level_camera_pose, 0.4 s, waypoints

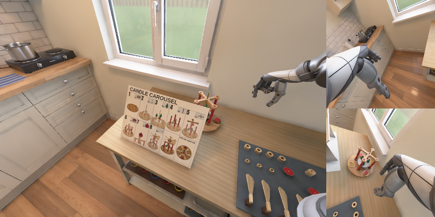R 412 313 420, 1 100 0, -31 0 95, 30, tips 13 18 134, 16 83 135, 7 47 80, -11 44 71. L -539 161 235, 1 100 0, 41 0 -91, 104, tips 9 10 133, 25 -112 135, 6 -113 135, -11 -113 131. Base. Camera 1388, 0 66 75, 100 0 0
R603578355501600500469500595030t500500500i500500500m500500500r500500500 L365540309501600500541500409104t500500500i500500500m500500500r500500500 B500500500

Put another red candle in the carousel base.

R615593340500600501429499571030i500499500
